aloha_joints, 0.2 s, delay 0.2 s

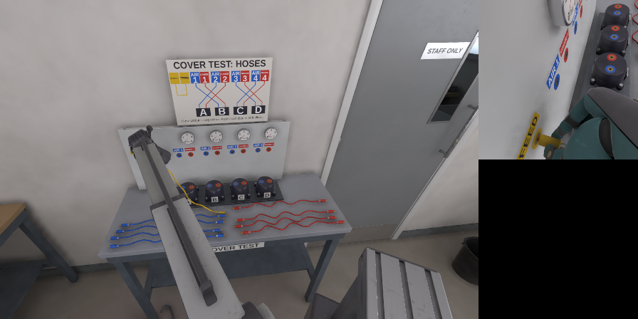R joints 33 95 280 157 73 -43, 738 -536 1076, 67 -28 -69, -72 -48 -50, 0, tips 17 39 121, 16 61 122, 7 32 71, -7 29 65, -17 29 66. Torso joints 699. Base. Head -64 35. Camera -9 92 1696, 35 -74 -58, -90 -43 0
[0.579, 1.653, 0.280, 2.738, 1.277, -0.757, 0.00, 0.017, 0.039, 0.121, 0.016, 0.061, 0.122, 0.007, 0.032, 0.071, -0.007, 0.029, 0.065, -0.017, 0.029, 0.066, 0.699, 0.000, 0.000, 0.000, -1.123, 0.615]

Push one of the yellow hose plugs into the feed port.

[0.578, 1.653, 0.279, 2.736, 1.273, -0.757, 0.00, 0.016, 0.037, 0.121, 0.016, 0.062, 0.122, 0.007, 0.032, 0.071, -0.007, 0.029, 0.066, -0.018, 0.028, 0.065, 0.699, 0.000, 0.000, 0.000, -1.123, 0.615]
